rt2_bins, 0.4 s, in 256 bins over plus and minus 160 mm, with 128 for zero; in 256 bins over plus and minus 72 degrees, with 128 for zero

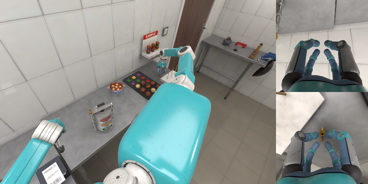R 314 -750 40, 0 0 -100, 96 -28 0, 24, tips 0 -19 122, 19 0 121, 0 18 122, -19 0 121. L 460 219 257, 59 -28 -76, -18 87 -46, 20, tips 0 17 123, 16 0 123, 0 -16 123, -16 0 123. Base. Camera -18 346 863, 32 -63 -70, -86 -51 6

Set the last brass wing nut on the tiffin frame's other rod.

0 128 129 110 128 128 129 193 128 126 129 129 128 129 128 130 129 127 128 129 128 128 128 128 128 128 216 128 128 128 128 128 128 128 128 128 128 128 128 128 128 128
